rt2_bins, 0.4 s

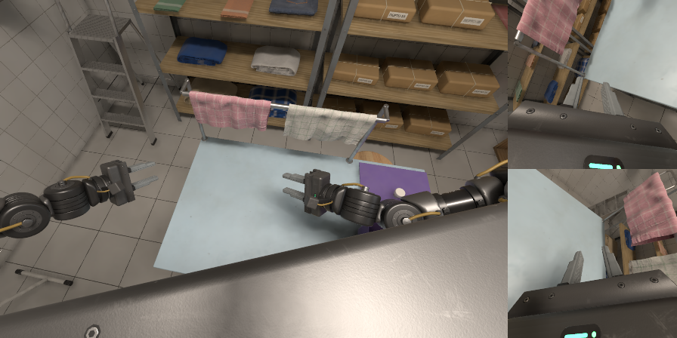R 387 -172 196, 66 56 -50, 64 -7 77, 35. L 508 214 198, 50 -71 -49, -64 9 -77, 35. Base. Head -12 60. Camera 115 -14 796, 49 -10 -87, -21 -98 0

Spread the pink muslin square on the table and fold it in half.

0 128 128 116 128 128 128 173 128 128 116 128 128 128 174 128 128 128 128 128
